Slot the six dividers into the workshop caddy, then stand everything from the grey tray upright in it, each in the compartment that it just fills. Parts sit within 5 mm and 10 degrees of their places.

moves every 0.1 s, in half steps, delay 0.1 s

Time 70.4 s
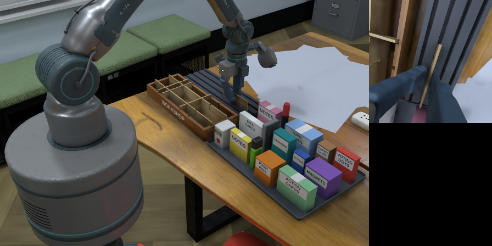C535 R539695557500600499583500556010e489557521

hold
hold
hold
R498496501
hold
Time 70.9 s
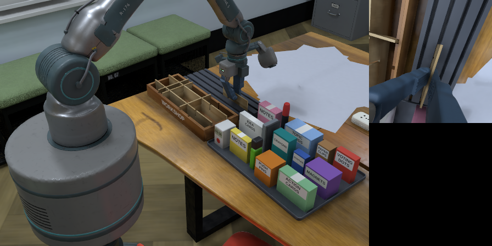C535 R539695557500600499583500556003e489557521

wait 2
R497484499
R495468498500498500500
R492446496500494500500
R489434493500486500500
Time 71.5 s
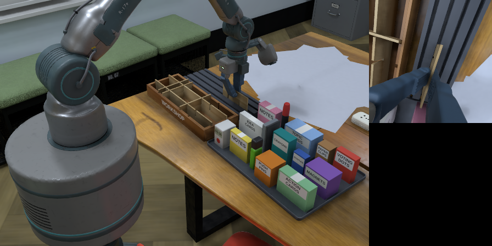C535 R539692556500600499582500557003e488556520

R483434489502476499500
R476444485502468499500
R473460484500464500500
R473472484500462500500
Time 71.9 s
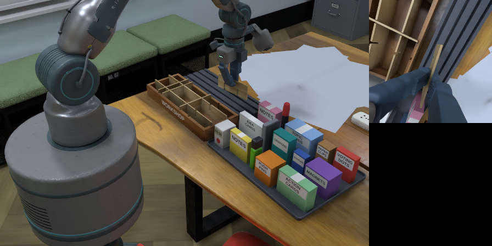C535 R536680554501600500570499571003e482547515

R473486484500462500500
R473492482500462500500
R473496482499462498500
R473496484501462497500
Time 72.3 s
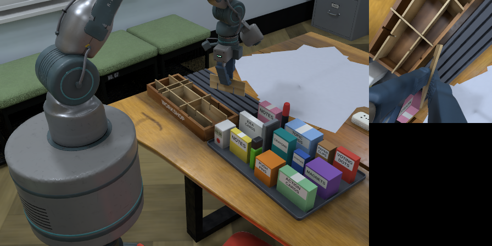C535 R531677551501600500549499587003e478543512

R473496484502462499500
R473496482500462500500
R474496481499462498500
R475496483499462498500
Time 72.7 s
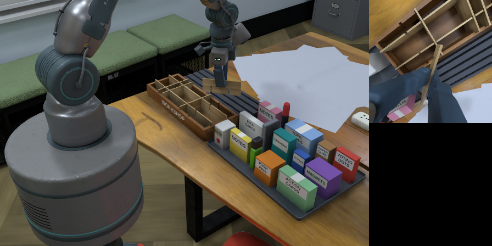C535 R526677547502600501523498597003e475540510

R473498482499462498500
R473498482499462498500
R473496484501462497500
R473496484500462500500
